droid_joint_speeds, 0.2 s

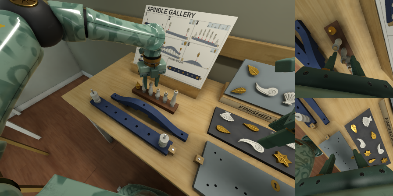R joints 122 64 -82 138 158 -125 71, 350 -244 208, 1 0 -100, 75 -66 1, 56. L joints 122 16 -117 81 137 -86 111, 570 84 96, 0 0 -100, 47 -88 -1, 42. Torso joints 221. Base. Head 13 50. Camera 194 17 450, 63 14 -76, 22 -98 0

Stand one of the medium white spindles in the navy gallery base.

[0.00, 0.00, 0.00, 0.00, 0.00, 0.00, 0.00, 0.49, -0.01, 0.03, 0.02, 0.01, -0.01, 0.03, -0.03, 0.98, 0.000, 0.000, 0.000, 0.00, 0.00, 0.00]
